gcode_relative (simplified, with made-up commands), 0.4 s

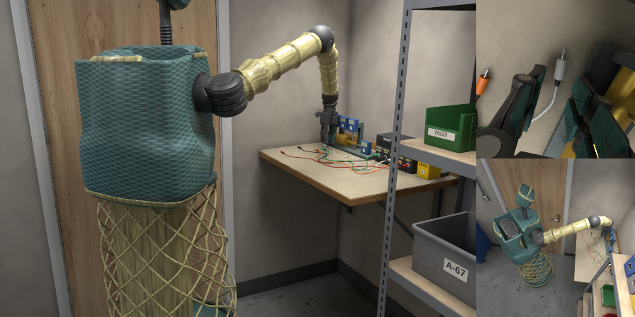R 897 -409 45, -2 1 -100, 78 -62 -2, 34. Base. Camera -1252 -855 564, 88 39 -28, 41 -91 -2

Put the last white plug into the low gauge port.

G91 G1 X-0.6 Y3.6 Z-17.5 A-0.2 B-0.4 C0.0 S26.6
